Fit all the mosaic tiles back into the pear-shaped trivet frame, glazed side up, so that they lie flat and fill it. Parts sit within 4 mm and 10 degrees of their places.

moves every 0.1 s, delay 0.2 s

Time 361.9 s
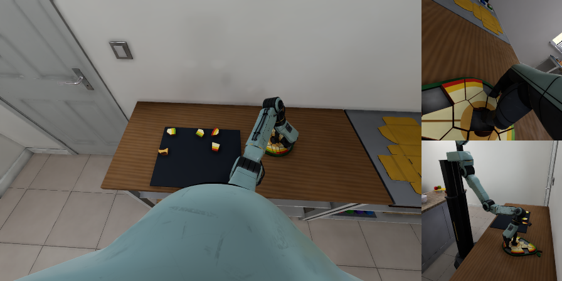C556 R597691376500600500585500447021t521528649i520583650m508554575r486552568e532641311

R500501500500501500500t500503500i500497500
Rt500499500i500501500
hold
Rt500499500
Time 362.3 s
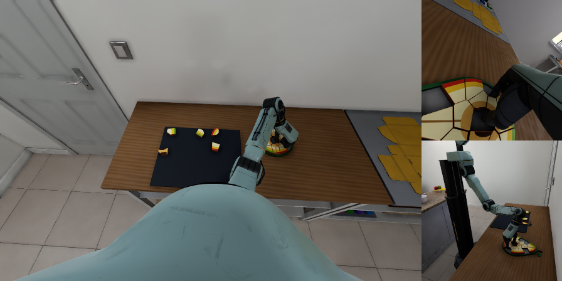C556 R597691376500600500584500446023t521527649i520584650m508554575r486552568e532640311

R500500500t500499500i500501500
R500497500t500497500i500503500
R500493500t500496500i500504500
R500488500m500499503r500499502
R499484500500499500500m500499507r500498506
R499483500t499500500r500499506
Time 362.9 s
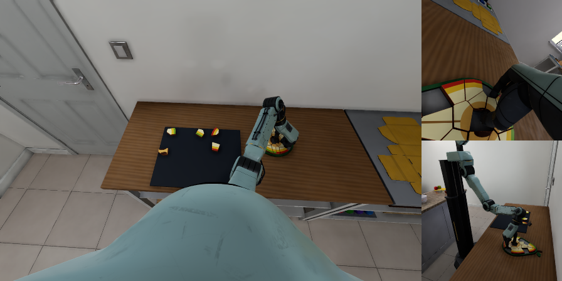C556 R597688376500600500584500446029t520523649i520588650m508554576r486552568e532640311

R500485500i499500500m500500507r501499507
R500491500m500500507r501499506
R500497500m500500506r500498505
Rr500499503
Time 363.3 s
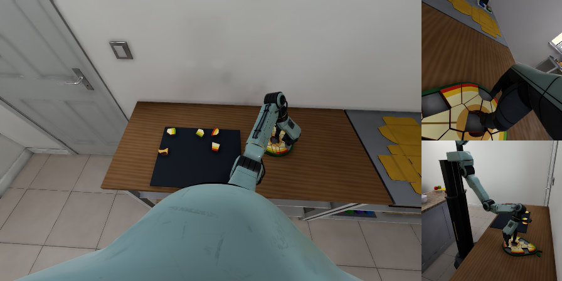C556 R597682376500600500585500447029t520523649i520589650m508553584r486550576e532640312

hold
Ri500501500
Rt500496501i500506501
Rt500485502i500517502m500500501
Rt500474500i500526500
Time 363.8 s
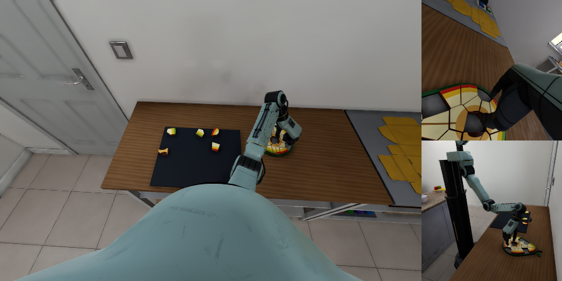C556 R597682376500600500585500447031t520522649i519591650m508553589r487548580e532640312

Rt500471498i500525498
Rt500478497i501519497
hold
hold
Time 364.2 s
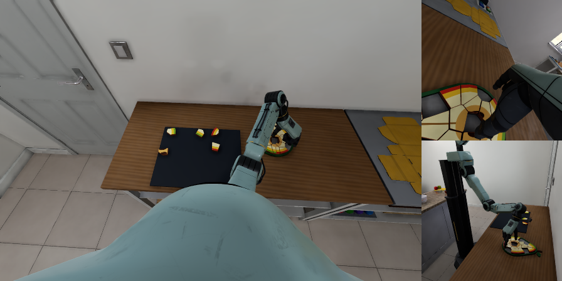C556 R597682376500600500585500447078t519490648i519622649m508553590r487548580e532640312

hold
R495500503t500501501i499498501
R487500508500499500500t500505501i499495501
R478500514500497500500t500509501i499492501
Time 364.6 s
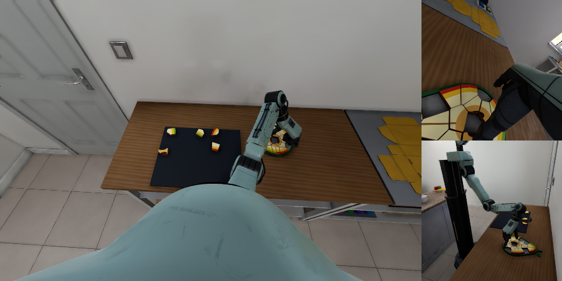C556 R596682376500600500585500447082t519487647i520623649m508553590r487548580e531640312

R469500518500496500500t500511501i500490500
R459500523500495500500t500510501i500490500
R452501527500495500500i500490500
R448501529500495500500t500504499i500490499
